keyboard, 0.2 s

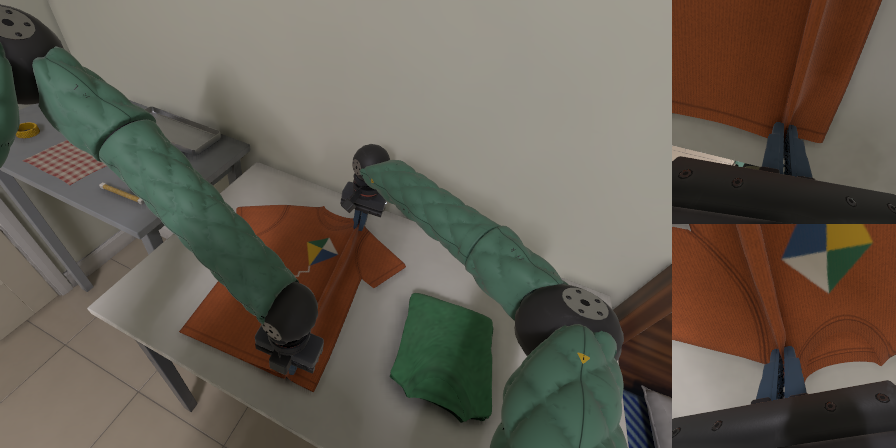R 123 676 662, 0 100 0, -93 0 36, 4. L -31 678 269, 0 100 0, 93 0 -36, 4. Base. Camera 711, 6 71 70, 100 -9 0

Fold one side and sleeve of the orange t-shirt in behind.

R> a3 r19 w1 x1 L> a3 r18 w1 x1
